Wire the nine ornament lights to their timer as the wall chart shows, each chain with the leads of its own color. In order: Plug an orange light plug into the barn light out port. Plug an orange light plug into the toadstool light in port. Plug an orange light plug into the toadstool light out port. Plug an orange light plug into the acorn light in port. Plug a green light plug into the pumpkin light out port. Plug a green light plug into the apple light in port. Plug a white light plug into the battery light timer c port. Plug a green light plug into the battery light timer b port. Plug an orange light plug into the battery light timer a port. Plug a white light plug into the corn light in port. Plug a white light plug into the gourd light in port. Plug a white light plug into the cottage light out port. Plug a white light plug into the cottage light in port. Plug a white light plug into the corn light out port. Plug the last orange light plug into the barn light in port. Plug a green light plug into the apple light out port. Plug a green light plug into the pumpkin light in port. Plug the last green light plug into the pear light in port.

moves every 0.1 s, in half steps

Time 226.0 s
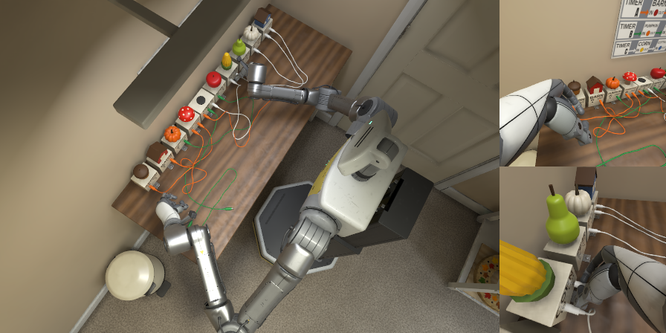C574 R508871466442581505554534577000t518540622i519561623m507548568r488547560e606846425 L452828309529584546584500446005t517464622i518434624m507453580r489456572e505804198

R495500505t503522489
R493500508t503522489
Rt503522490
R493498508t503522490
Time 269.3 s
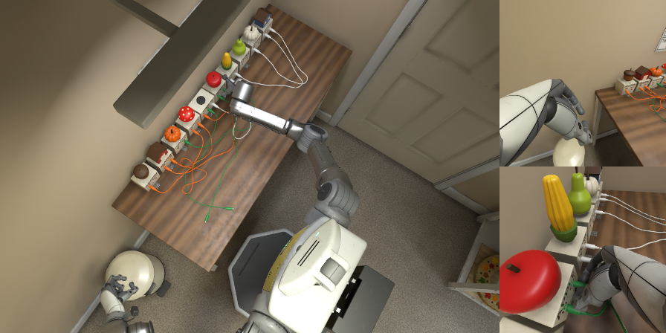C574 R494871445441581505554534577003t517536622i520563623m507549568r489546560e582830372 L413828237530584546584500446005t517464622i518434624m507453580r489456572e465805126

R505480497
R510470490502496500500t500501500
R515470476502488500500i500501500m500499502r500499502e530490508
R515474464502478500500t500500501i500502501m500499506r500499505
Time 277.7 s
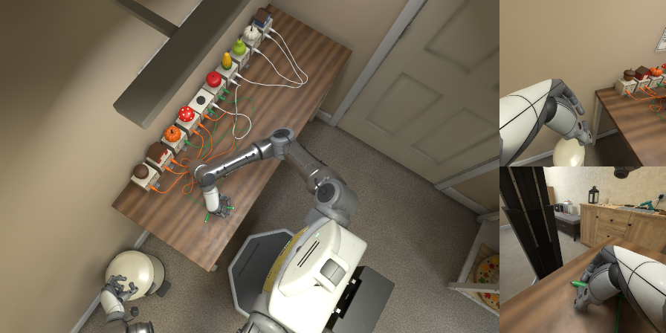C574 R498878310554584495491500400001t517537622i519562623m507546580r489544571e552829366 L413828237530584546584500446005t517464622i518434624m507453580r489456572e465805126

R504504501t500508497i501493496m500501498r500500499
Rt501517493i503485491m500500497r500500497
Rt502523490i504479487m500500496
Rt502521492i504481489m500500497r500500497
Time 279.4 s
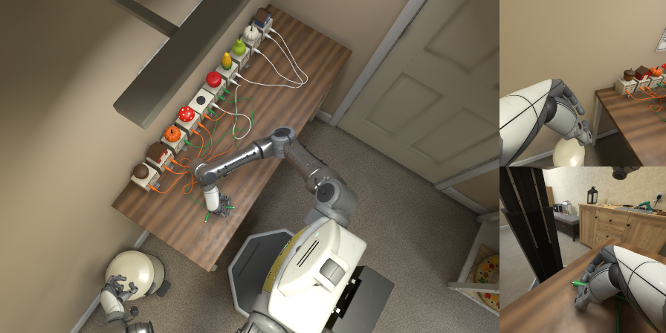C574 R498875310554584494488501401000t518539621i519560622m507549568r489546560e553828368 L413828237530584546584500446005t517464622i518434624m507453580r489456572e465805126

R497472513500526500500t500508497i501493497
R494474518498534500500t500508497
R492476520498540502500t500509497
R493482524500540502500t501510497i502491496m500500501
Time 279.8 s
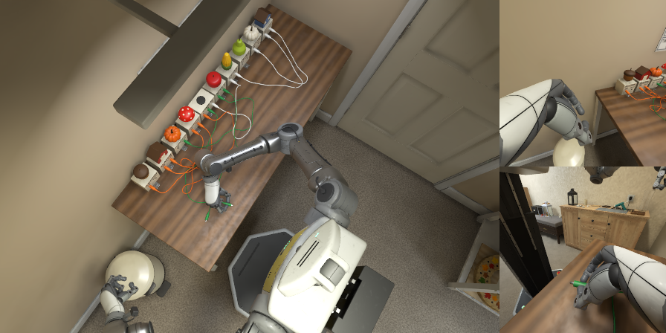C574 R497869313551584482466500406000t518539621i519561623m507549567r489547560e561826371 L413828237530584546584500446005t517464622i518434624m507453580r489456572e465805126

R491484524500540500500t501512496i502488494
R489486525500540500500t501511496i502489495
R488488527500540502500t501510496i502491495
R490490527500540502500t501512495i502489494
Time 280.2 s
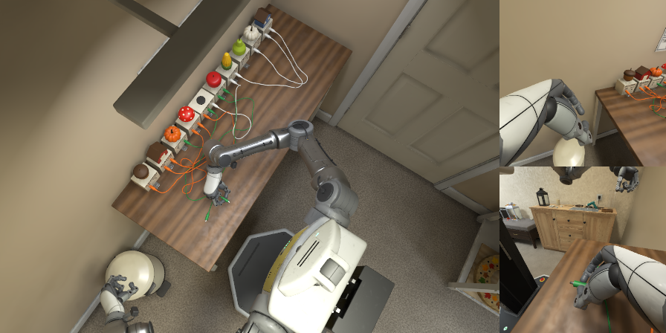C574 R493866318543584468440501420000t518539622i519561623m507549568r489547560e570826374 L413828237530584546584500446005t517464622i518434624m507453580r489456572e466805126

R490492527500540502500t501511496
R490494527500538500500t501512495
R490494527498540500500t501510496i502491495
R488494527500540502500t500509497i501492496
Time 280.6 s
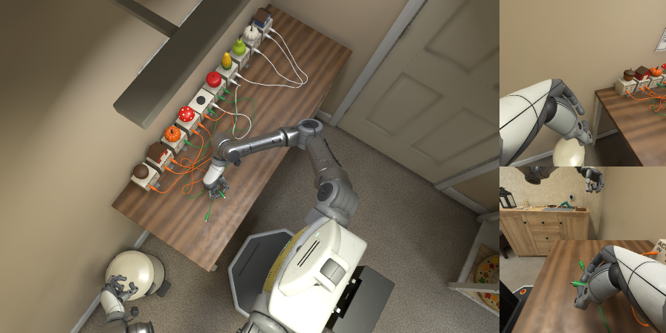C574 R490865323532584457420501440000t518539621i519561623m507549568r489547560e579826375 L413828237530584546584500446005t517464622i518434624m507453580r489456572e466805126

R489494525500540502500t501510497i502491496
R489494525500540502500t501512496i503488494
R489496525500540502500t501515494i503486492
R489498525500538502500t501517493i502484491r500500501
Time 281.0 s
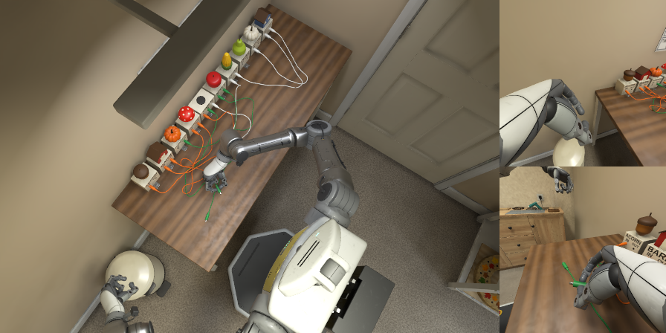C574 R486864328518585450406500466000t518539622i521561623m507549568r489547560e588827374 L413828237530584546584500446005t517464622i518434624m507453580r489456572e465805126

R489498525500538500500t502519491i502482489
R489498525502540500500t502521490i502481488
R489498523502540502500t502521490
R489498523500540502500t502522490i504480488
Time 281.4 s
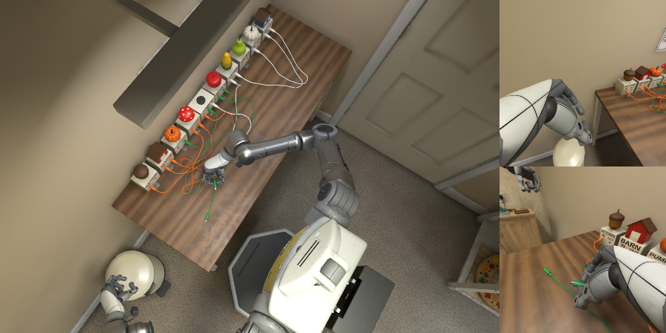C574 R483864334504585448400500494000t518539621i520560622m507549568r489547560e594830371 L413828237530584546584500446005t517464622i518434624m507453580r489456572e465805126

R488498521500540502500t502522490
R486500521502540500500t502522490
R487500523502540500500t503522490
R489500523502540500500t503522490
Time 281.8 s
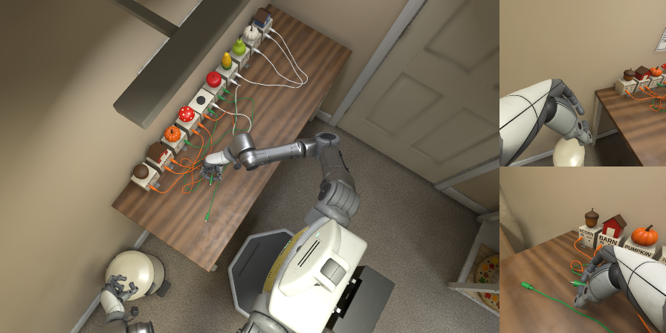C574 R479863339488585449403500523000t518540621i520560622m507549568r489547560e597836365 L413828237530584546584500446005t517464622i518434624m507453580r489456572e465805126

R488500521502540502500t503522490
R486502521502540500500t503522490
R486502519500540500500t503522490
R486504519502540500500t503522490
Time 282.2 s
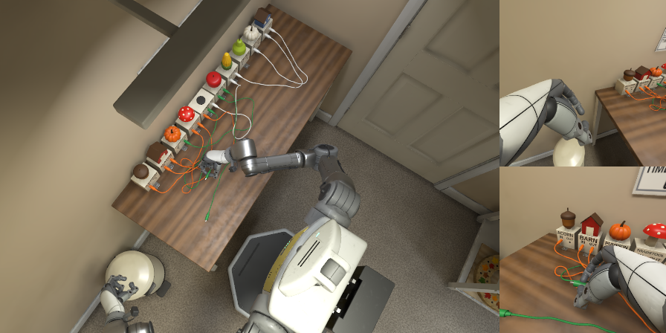C574 R475863344474585454413500550000t518540622i520560622m507549568r489547560e596845355 L413828237530584546584500446005t517464622i518434624m507453580r489456572e465805126

R486504521502540500500t503522490
R486502521502540500500t503522490
R486502519502540500500t503522490
R485502518502540500500t503522490
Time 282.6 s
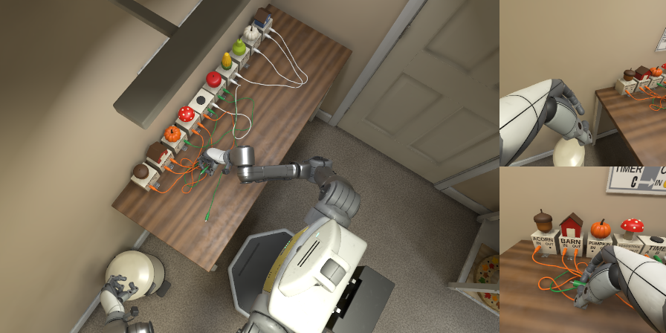C574 R472864349462585464431500572000t518540622i520560622m507549568r489547560e592853344 L413828237530584546584500446005t517464622i518434624m507453580r489456572e465805126

R483504518502540500500t503522490
R483504518502540500500t503522490
R483504518502540498500t503522490
R483504518502540498500t503522490
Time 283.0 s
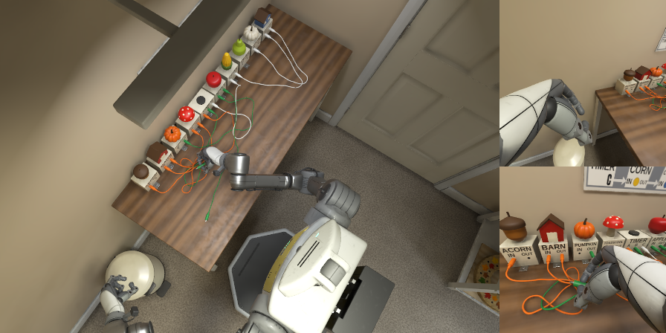C574 R468865353454586476454500589000t518540622i520560622m507549568r489547560e583858334 L413828237530584546584500446005t517464622i518434624m507453580r489456572e465805126

R482504518502540500500t503522490
R483504518502540500500t503522490
R483506518500540498500t503522490e447502475
R482504518500540498500t503522490e449494501
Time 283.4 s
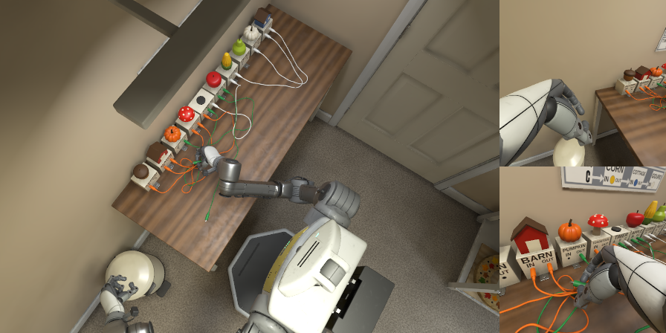C574 R464866358449586490482500598000t518540622i520560622m507549568r489547560e573861325 L413828237530584546584500446005t517464622i518434624m507453580r489456572e465805126

R482504518502540498500t503522490i504480489e449490511
R482504518502540498500t503522490e448486515
R481506516500540500500t503522489e446484514
R479506517500540500500t503523489i504480488e444480516
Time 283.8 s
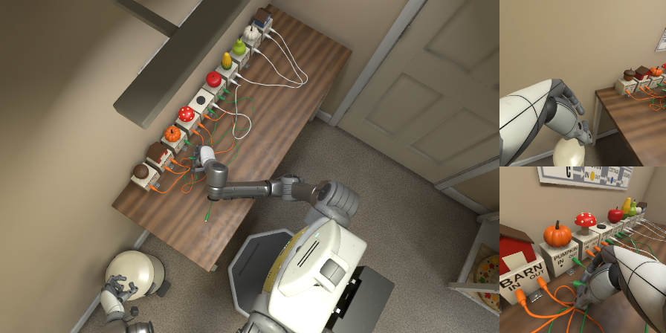C574 R459867362449586505511500599000t518540622i519560623m507549568r489547560e563858328 L413828237530584546584500446005t517464622i518434624m507453580r489456572e465805126

R479506517500538498500t503523489e440482505
R482504518500540498500t503523489e436484489
R481506516500540500500t503523489
R479506517500538500500t503523489
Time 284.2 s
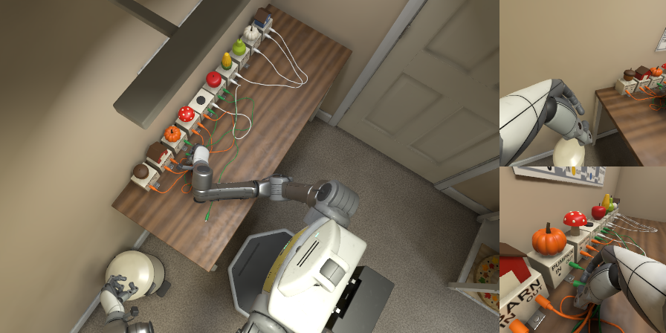C574 R455869367453586519539500592000t518540622i520560623m507549568r489547560e551855326 L413828237530584546584500446005t517464622i518434624m507453580r489456572e465805126

R479508517500530498500t503522489
R481508514500522498500t503522489
R490504508500512500500t503520491i503482490
R498500502t502518492i502484491r500500499
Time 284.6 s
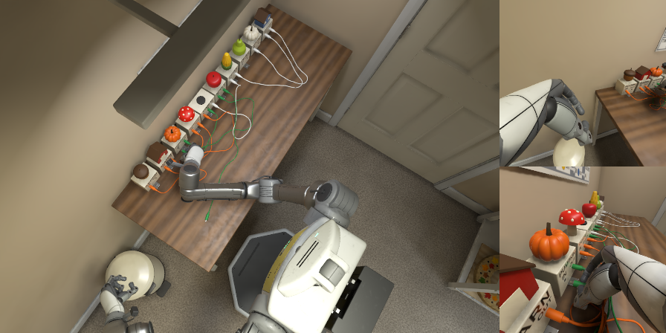C574 R451870370458587527554500584000t518540622i520560623m507549568r489547560e541851324 L413828237530584546584500446005t517464622i518434624m507453580r489456572e465805126

Rt502513495i502489495m500500499
Rt502510496i500492496
hold
hold
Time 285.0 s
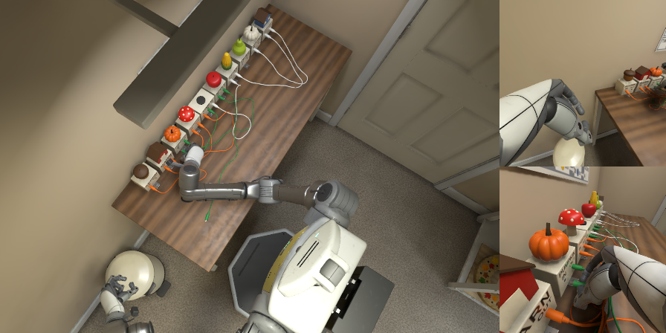C574 R451870370458587527554500584000t518540622i520561624m507549567r489547560e541851324 L413828237530584546584500446005t517464622i518434624m507453580r489456572e465805126

hold
R497500505502504502500
R490500510503508503500
R488500511503508503500
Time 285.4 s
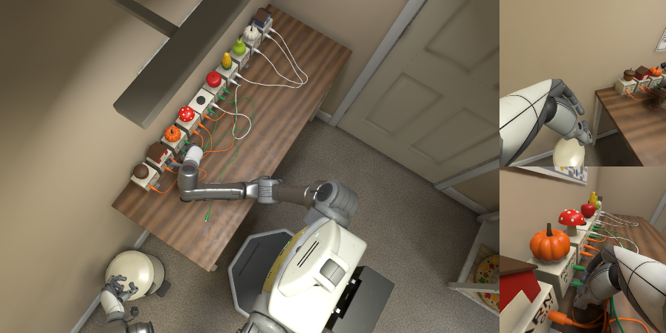C574 R450871371458586529556500583000t518540622i520561624m507549567r489547560e540851323 L413828237530584546584500446005t517464622i518434624m507453580r489456572e465805126

R491500506
R495500505
R497498505
R497498505t502512495i501488494m500500501r500500501
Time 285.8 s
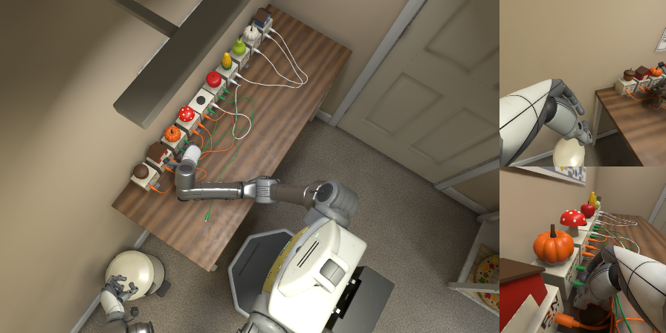C574 R448871372458585530558499582000t518540622i520561623m507549567r489547560e538850323 L413828237530584546584500446005t517464622i518434624m507453580r489456572e465805126

R495498505t503515494i502486493
R495500507t503517493i503484492
R495500507t503519491i504482490
Rt503521490i502480488
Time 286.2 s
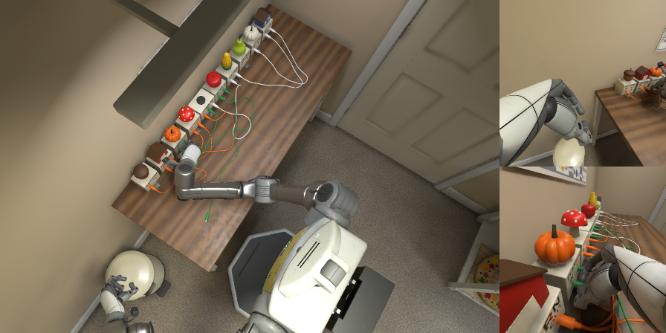C574 R447871372458585530558499582000t518540622i522560623m507549568r489547560e537849324 L413828237530584546584500446005t517464622i518434624m507453580r489456572e465805126

R495498505t504523489i502480487
R495500507t504523489i504480488
R493500508t504523489
hold
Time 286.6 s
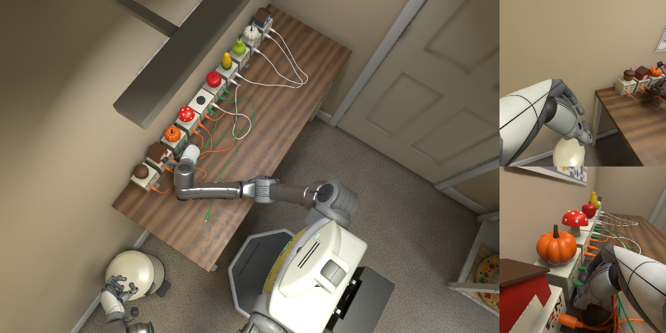C574 R447871372458585530558499582000t518539621i519560623m507549568r489547560e537849324 L413828237530584546584500446005t517464622i518434624m507453580r489456572e465805126

R494500510
R492500510
hold
R497498507
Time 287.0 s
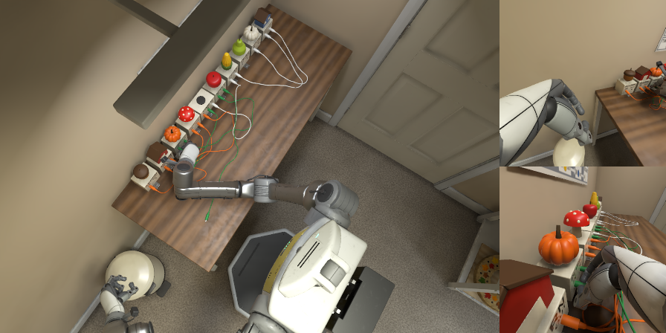C574 R446871373458585530558500582000t518539621i519560623m507549568r489547560e536849324 L413828237530584546584500446005t517464622i518434624m507453580r489456572e465805126

hold
R501500504
R504500501
hold
hold
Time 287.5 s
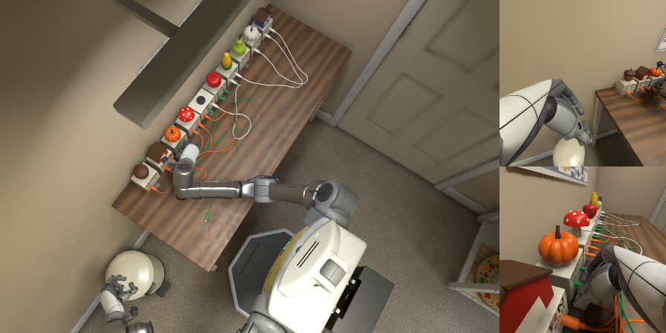C574 R446871373457585530558500582000t518539622i519560623m507549568r489547560e537849324 L413828237530584546584500446005t517464622i518434624m507453580r489456572e465805126

hold
Rt502512495i502490495
Rt500500499i500499500
Rt500499500i500501500
hold
Rt500500501i500501500
Rt500499500i500501500
Ri500502500
hold
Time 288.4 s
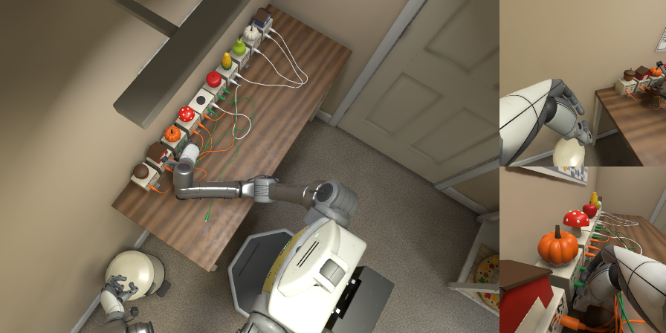C574 R446871373458585530558500582003t517536622i519563623m507549568r489547560e537849324 L413828237530584546584500446005t517464622i518434624m507453580r489456572e465805126

R504492499
R505478497
R512470491500494500500m500500501e508500508
R522466481500488502500i499501500m500499506r500498505e524510509
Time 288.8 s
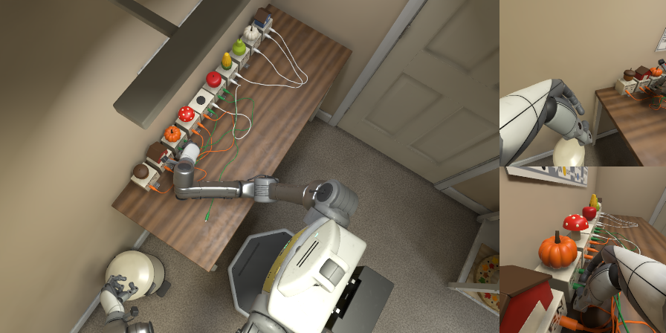C574 R447867372457585530556499583004t517536622i519564623m507549568r489547560e537849324 L413828237530584546584500446005t517464622i518434624m507453580r489456572e465805126

R531470473500478502500i499502501m500498508r500499505
R533474466500468500500m500499508r500499506
R533480462500462500500t500500501m499500506r500499505
R530484461500460500500m499500502r500498504
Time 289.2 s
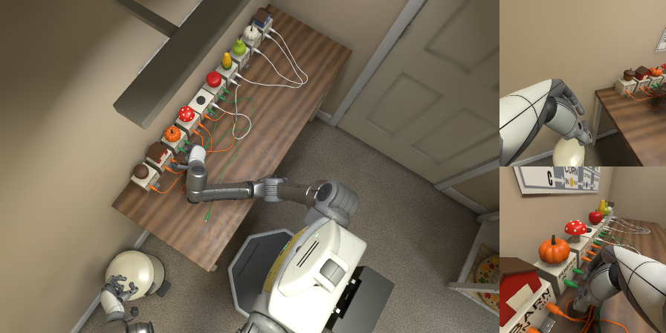C574 R453862365452585520538499593004t517536622i518566624m507547578r489545568e548854326 L413828237530584546584500446005t517464622i518434624m507453580r489456572e465805126

R528488459500460500500m500500502r500498503e559516516
R528490459500460500500m500500502e559512518
R527492457498460500500r500500501e559510516
R527494457498460502500e557510516
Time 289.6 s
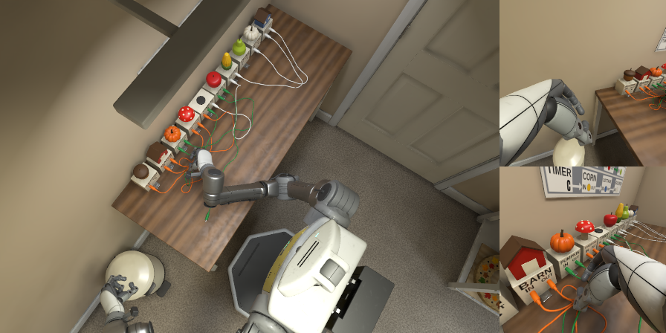C574 R458860356448585508513499599004t517536623i518566624m507547580r489543571e561857329 L413828237530584546584500446005t517464622i518434624m507453580r489456572e465805126

R527496457498460502500e555506519
R525496456498460500500
R523496456498460500500
R523498456500460500500
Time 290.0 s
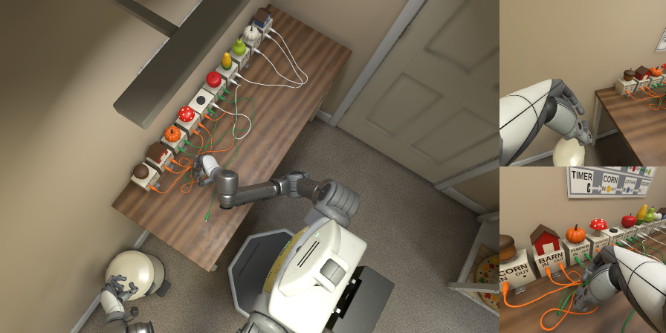C574 R463859346448585492484500599004t517536623i518566624m507547580r489543571e572858333 L413828237530584546584500446005t517464622i518434624m507453580r489456572e465805126

R525502456500460500500
R523502456498458502500e550490532
R523502456497458503500e547486535
R521502456498460500500e542484534
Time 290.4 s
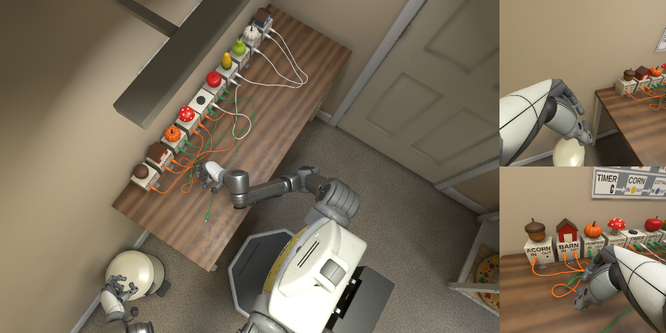C574 R468860335453585476453499588004t517536623i518566624m507547580r489544571e583856338 L413828237530584546584500446005t517464622i518434624m507453580r489456572e465805126

R521506454498460500500e538482533
R521508454498460500500
R519508457498460500500
R517508457498460500500
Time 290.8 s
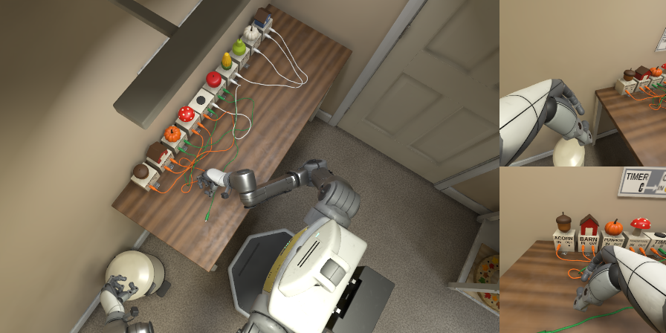C574 R473861325462585463430500571004t517536623i518566624m507547580r489544571e590853345 L413828237530584546584500446005t517464622i518434624m507453580r489456572e465805126

R517512457498460500500
R517516455498460500500
R515518458498460500500
R511522459498460500500
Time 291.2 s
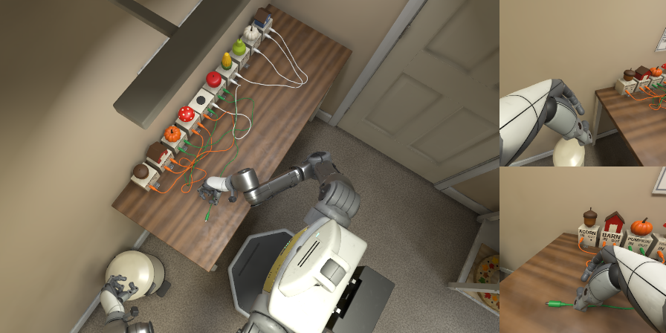C574 R476865314474585453412500548004t517536623i518566624m507547580r489544571e593848351 L413828237530584546584500446005t517464622i518434624m507453580r489456572e465805126

R509526467498464500500e497468544
R505526478498472500500e494472536
R502518491498482500500e493482524
R500508498498492500500
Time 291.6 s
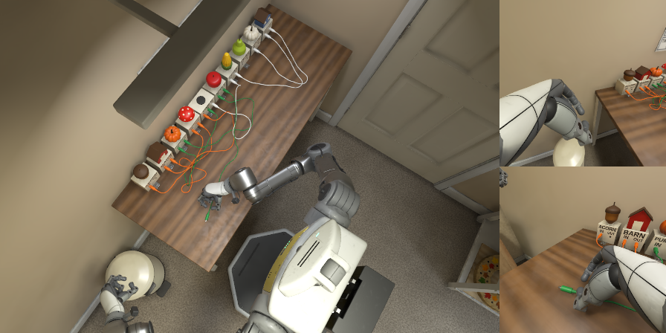C574 R478870309484584449404500529004t517536623i518566624m507547580r489544571e593843358 L413828237530584546584500446005t517464622i518434624m507453580r489456572e465805126

hold
hold
hold
R497514478500502500500t500497500i500503500
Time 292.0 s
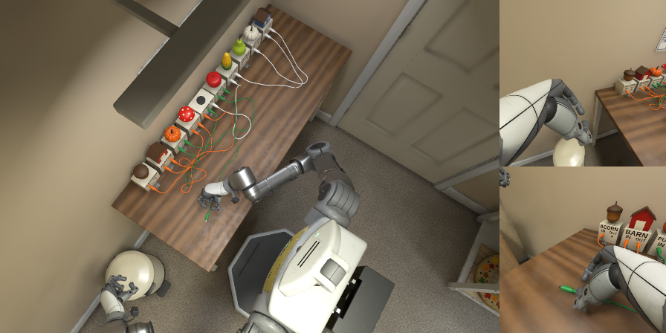C574 R478870309485584448404500528004t517536623i518566624m507547580r489544571e592843358 L413828237530584546584500446005t517464622i518434624m507453580r489456572e465805126

R493528459t499495500i499504500
R493532461500502500500
R497528478i500502500
R500524492
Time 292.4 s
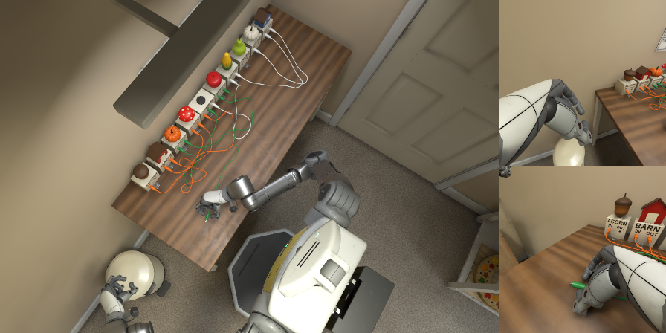C574 R476877302484584448404500529011t516531623i518570624m507547580r489544571e591849351 L413828237530584546584500446005t517464622i518434624m507453580r489456572e465805126

R502516500
R502508502
hold
Ri499500500
hold
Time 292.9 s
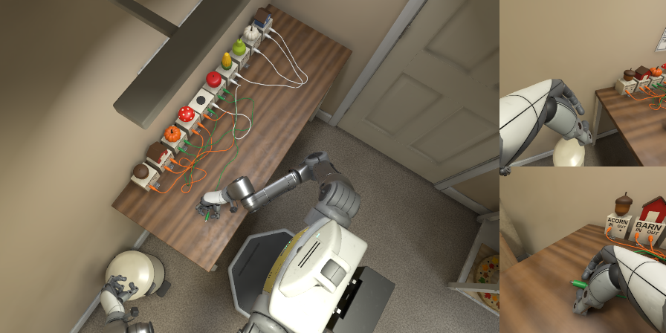C574 R476878302484584448404500529011t517531622i518570623m507547580r489544571e591849350 L413828237530584546584500446005t517464622i518434624m507453580r489456572e465805126

Rt500501500i499498500
Rt500504500i500496500
hold
Ri500496501
Rt500503501i500496501
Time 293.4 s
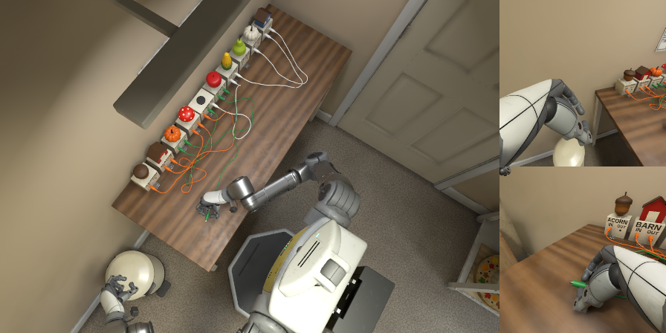C574 R476878302484584448404500529006t517535622i518566623m507547580r489544571e591849350 L413828237530584546584500446005t517464622i518434624m507453580r489456572e465805126

Rt500503501i500496501
Rt501504501i501496501
Rt501504500i501495500
Rt501504500i500498500
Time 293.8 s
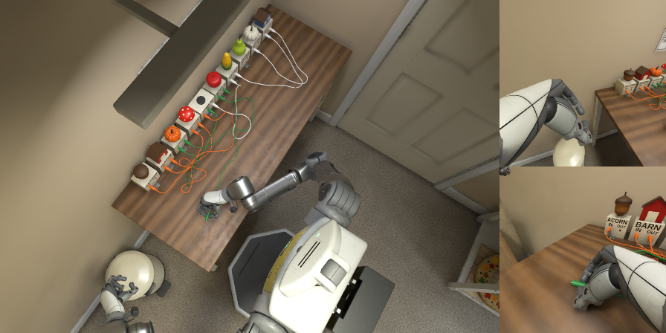C574 R476878302484584448404500529001t518538622i519563624m507547580r489544571e591849350 L413828237530584546584500446005t517464622i518434624m507453580r489456572e465805126

Rt501507497i501493496m500500499r500500499
Rt501516494i502485491m500500497r500500497
Rt502522490i504478487m500500496
Rt502521491i504480488m500500496r500500497
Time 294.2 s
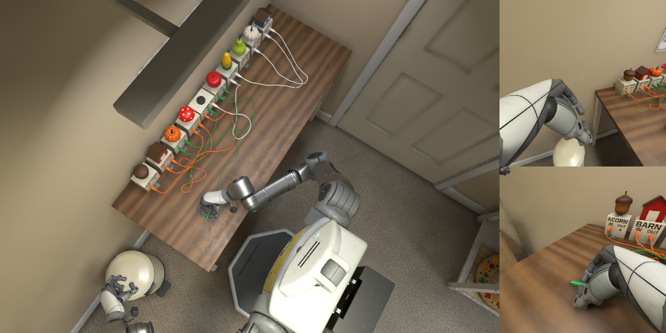C574 R476878302484584448404500529000t518539621i519560622m507547576r489544568e591849350 L413828237530584546584500446005t517464622i518434624m507453580r489456572e465805126

Rt502521491m500500497r500500497
Rt502521491m500500497r500500497
Rt502521491i503481489m500500497r500501497
Rt502521491m500500497r500501497
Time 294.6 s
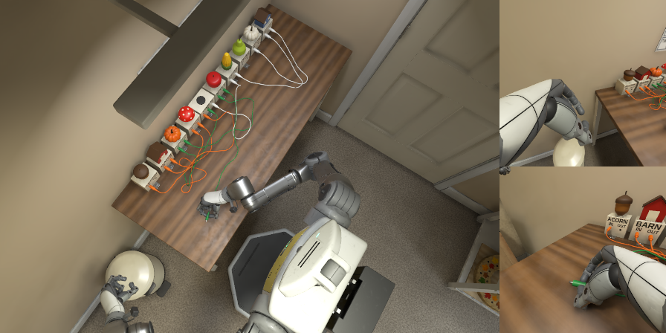C574 R476878302484584448404500529000t518539621i520561622m507547572r489544564e591849350 L413828237530584546584500446005t517464622i518434624m507453580r489456572e465805126

Rt502521491m500500497r500501497
Rt502521491m500500497r500501497
Rt502521491m500501497
Rt502521491r500501499
R502500502t502521491m500502499r500501499
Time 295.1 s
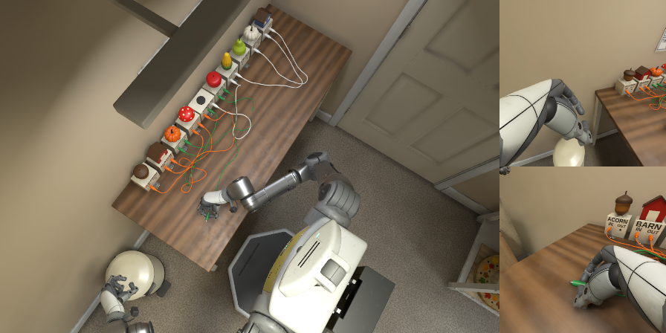C574 R476878302484584448404500529000t518539621i520560622m507548568r489545561e591849350 L413828237530584546584500446005t517464622i518434624m507453580r489456572e465805126

R502492502t502521491
R502480502t502521491
R506470507500506502500t502519492i503483490
R510466518500514500500t501514495i502488494m500500499r500501499
